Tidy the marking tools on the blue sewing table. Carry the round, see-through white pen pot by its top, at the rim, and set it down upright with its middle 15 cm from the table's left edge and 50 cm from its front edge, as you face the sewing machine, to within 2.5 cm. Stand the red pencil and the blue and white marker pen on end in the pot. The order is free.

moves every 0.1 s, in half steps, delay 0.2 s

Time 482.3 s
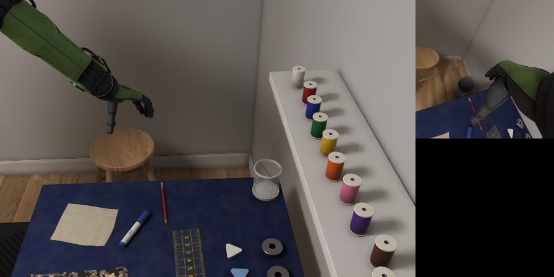C538 R447676498500600500567500574096t515488623i521606624m504606625r487607622e404570444

hold
Rm500498500
Ri498500500m500481499r500489501
Ri496500500m500456485r500458494
Ri495500500m502444462r502436467
Rm502458456r503448447
Ri498500500m502481468r502477457
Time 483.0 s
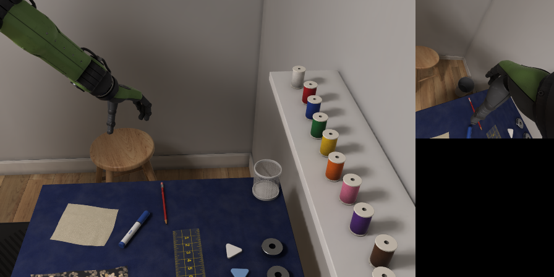C538 R447676498500600500567500574081t515488623i517606624m504562610r488564614e404570444

Rr501496478
Rm500499494r500499493
Rt500501500i500499500m500500495r500500495
R503498501497498499500t500509501i499491501r500501496
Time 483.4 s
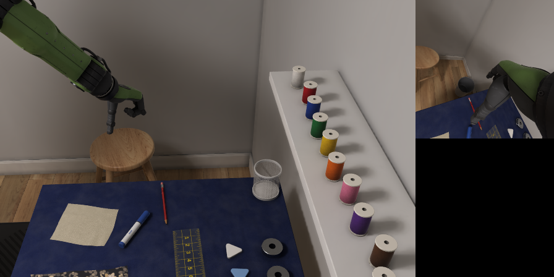C538 R447676498500600500567500574072t515488623i516605624m506543578r490539570e404570444

R508494503494494496500t500513501i500488501
R513490505488488492500t500515501i500485501
R518488505483484488500t500513500i500486500
R520488504478482486500t500513500i500487500
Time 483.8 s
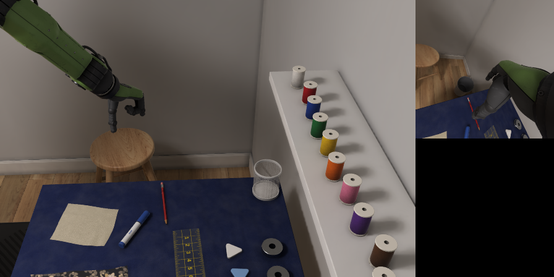C538 R448675499503600496564501577053t515500624i515593625m506543574r490540566e406568446

R520486506476482482500t500514500i500488500
R534478506478488477500t500513500i500488500
R549466506486496471500t500510500i500488500
R559458503496506469500t500509500i500489500
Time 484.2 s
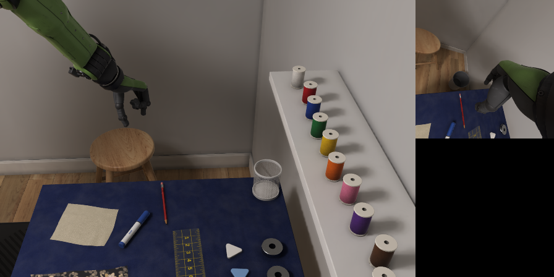C538 R454672499517597481555507583029t515516624i515576625m506543574r490540566e411563452

R561458503507514468500t500508500i500495500
R560460501512520470500t500502500i500496500
R560460501513524472500t500503500
R559460503514526474500t500503499i500495499
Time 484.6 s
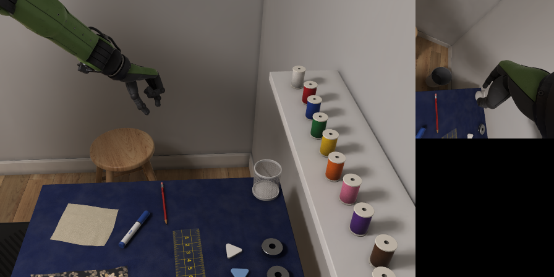C538 R467663500536591481562492578015t515525624i515567625m506543574r490540566e406569445

R561462507513526476500t501511497i501488497m500500498r500500498
R559462508511528477500t500503499i500497499m500501500r500500499
R560462505510532480500t501507498i501494498m500500498r500500498
R558464506510534484500t499496502i499507502m500500502r500500501
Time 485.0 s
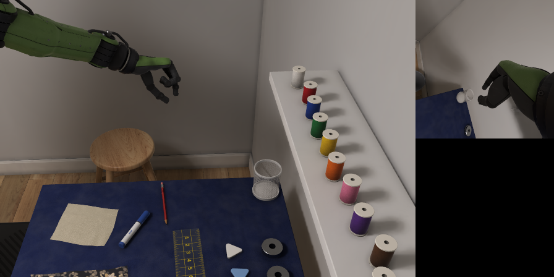C538 R480654500547586481573474563004t516532623i516559624m506543573r490540565e400584442

R559464508510534489500
R557466509509536491500t499495502
R554466508509536496500
R549466506511536499500
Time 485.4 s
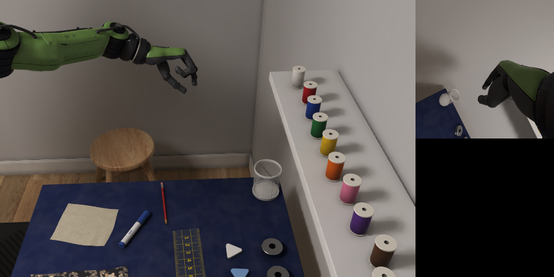C538 R492648501549583474583463541011t515529624i515565625m506543575r490540566e398601450

R543466502511536504500
R539470499511536508500
R535472499510536513500
R532476498511534515500
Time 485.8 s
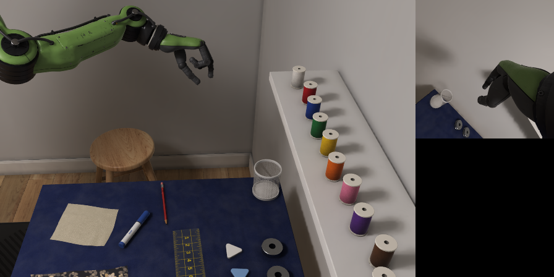C538 R500642502539587469592464515011t515528625i515565626m506543575r490540566e402610465

R530478499512530516500
R528480498513530518500
R525482497516528519500
R527482496516526519500
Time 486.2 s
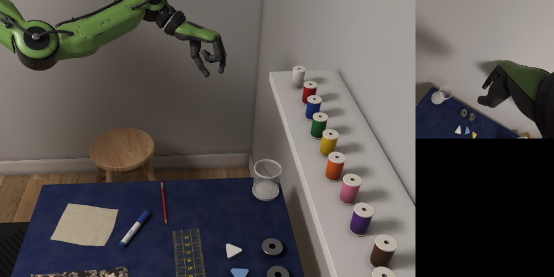C538 R506638502521593470597476491012t515528625i515565626m506543575r490540566e409609480

R527482496518524520500
R528482498521522521500
R529480500523518520500
R537474498523510511500
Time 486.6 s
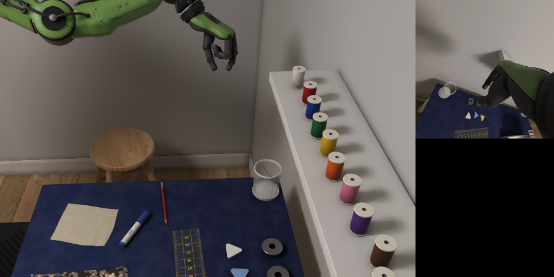C538 R512635502501598481595493471012t515528625i515565626m506543575r490540566e418599494

R544470499525504502500
R547468500520496491500
R548466500512488483500
R542470500504486480500
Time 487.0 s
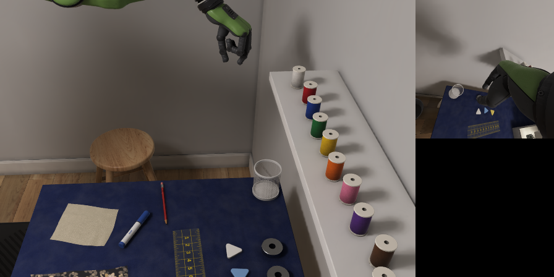C538 R520629503498600498595502468012t515528625i515565626m506543575r490540566e424581502

R531478501501488482500
R519488502499494487500
R509494500499498494500
hold
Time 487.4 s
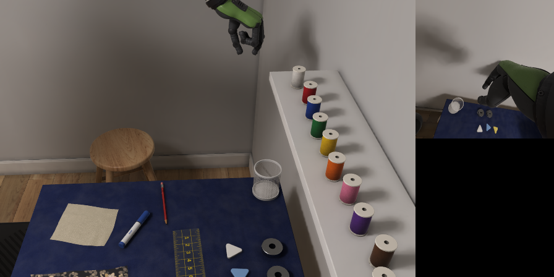C538 R527625503510600500596491475012t515528625i515565626m506543575r490540566e425575502

hold
hold
R500502500
R500506500e500506500
R498514501e500514500
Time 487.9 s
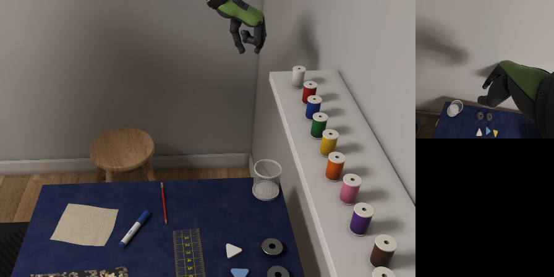C538 R527625503510599500596490476012t515528625i515565626m506543575r490540566e425575502

R498522501e500524500
R501530502e500530500
R501536502e500538500
R500542500e500540500
